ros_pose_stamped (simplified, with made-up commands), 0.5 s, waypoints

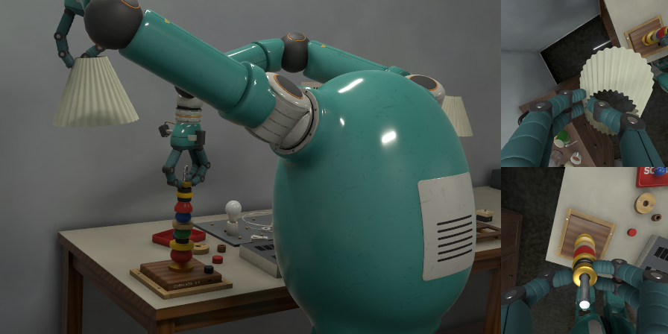R 371 150 225, 1 0 -100, 19 -98 0, 22, tips 0 -22 130, 12 17 131, -12 18 131. L 391 423 502, 13 17 -98, -61 -76 -22, 0, tips 0 9 145, 12 -6 146, -12 -6 146. Base. Camera -885 1181 601, 70 -69 -19, -69 -72 7
right_pose: {position: {x: 0.3709, y: 0.1497, z: 0.2252}, orientation: {x: -0.995, y: -0.096, z: -0.003, w: 0.002}}
right_gripper: {position: 0.0224}
right_thumb: {thumb_x: 0.0000, thumb_y: -0.0217, thumb_z: 0.1299}
right_index: {index_x: 0.0115, index_y: 0.0171, index_z: 0.1307}
right_middle: {middle_x: -0.0115, middle_y: 0.0185, middle_z: 0.1307}
left_pose: {position: {x: 0.3907, y: 0.4234, z: 0.5019}, orientation: {x: -0.938, y: 0.329, z: -0.033, w: 0.103}}
left_gripper: {position: 0.0000}
left_thumb: {thumb_x: 0.0000, thumb_y: 0.0086, thumb_z: 0.1448}
left_index: {index_x: 0.0115, index_y: -0.0057, index_z: 0.1463}
left_middle: {middle_x: -0.0115, middle_y: -0.0064, middle_z: 0.1464}
base: {forward: 0.0000, left: 0.0000, turn_left: 0.000}

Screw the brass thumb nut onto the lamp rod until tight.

right_pose: {position: {x: 0.3696, y: 0.1499, z: 0.2238}, orientation: {x: -0.995, y: -0.096, z: -0.003, w: 0.001}}
right_gripper: {position: 0.0374}
right_thumb: {thumb_x: 0.0000, thumb_y: -0.0275, thumb_z: 0.1294}
right_index: {index_x: 0.0115, index_y: 0.0271, index_z: 0.1306}
right_middle: {middle_x: -0.0115, middle_y: 0.0261, middle_z: 0.1302}
left_pose: {position: {x: 0.3905, y: 0.4237, z: 0.5022}, orientation: {x: -0.938, y: 0.329, z: -0.033, w: 0.103}}
left_thumb: {thumb_x: 0.0000, thumb_y: 0.0011, thumb_z: 0.1412}
left_index: {index_x: 0.0115, index_y: -0.0002, index_z: 0.1439}
left_middle: {middle_x: -0.0115, middle_y: -0.0016, middle_z: 0.1443}
base: {forward: -0.0001, left: 0.0000, turn_left: 0.000}
